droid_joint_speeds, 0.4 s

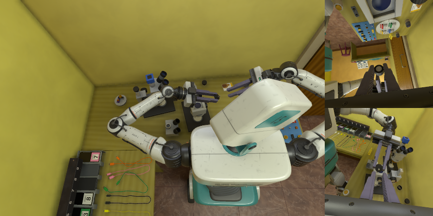R joints 86 59 -68 121 -57 59 -40, 372 -45 381, 0 81 -59, 99 9 13, 20. L joints 74 65 -74 124 -47 40 -53, 370 30 342, 1 -93 -37, 100 1 0, 27. Torso joints 376. Base. Camera -135 156 1240, 45 15 -88, 2 -99 -16

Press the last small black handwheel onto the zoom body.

[-0.11, -0.47, -0.46, -0.26, -0.55, -0.02, 0.10, 1.00, 0.03, 0.41, -0.11, -0.06, -0.25, 0.45, 0.00, 1.00, 0.005, 0.000, 0.000, 0.000]
